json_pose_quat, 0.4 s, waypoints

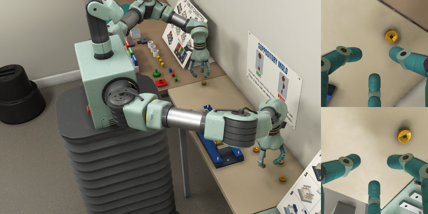R 517 -302 95, 0 1 -100, 2 -100 -1, 40, tips 0 -29 147, 24 14 147, -24 13 147. L 504 353 92, 0 -1 -100, 51 86 -1, 41, tips 0 30 147, 24 -14 147, -24 -14 147. Base. Camera -49 -1193 1164, 16 78 -61, 96 -28 -10
{"right": {"position": [0.517, -0.302, 0.095], "rotation": [0.003, -1.000, -0.009, 0.001], "gripper": 0.040, "thumb": [0.000, -0.029, 0.147], "index": [0.024, 0.014, 0.147], "middle": [-0.024, 0.013, 0.147]}, "left": {"position": [0.504, 0.353, 0.092], "rotation": [0.000, 0.264, 0.965, -0.003], "gripper": 0.041, "thumb": [0.000, 0.030, 0.147], "index": [0.024, -0.014, 0.147], "middle": [-0.024, -0.014, 0.147]}, "base": [0.000, 0.000, 0.000]}

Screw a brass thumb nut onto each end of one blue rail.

{"right": {"position": [0.560, -0.332, 0.071], "rotation": [0.003, -0.884, -0.468, -0.001], "gripper": 0.026, "thumb": [0.000, -0.022, 0.144], "index": [0.015, 0.009, 0.143], "middle": [-0.015, 0.009, 0.143]}, "left": {"position": [0.526, 0.380, 0.067], "rotation": [-0.003, 0.306, 0.952, 0.000], "gripper": 0.026, "thumb": [0.000, 0.025, 0.146], "index": [0.018, -0.011, 0.145], "middle": [-0.018, -0.011, 0.145]}}
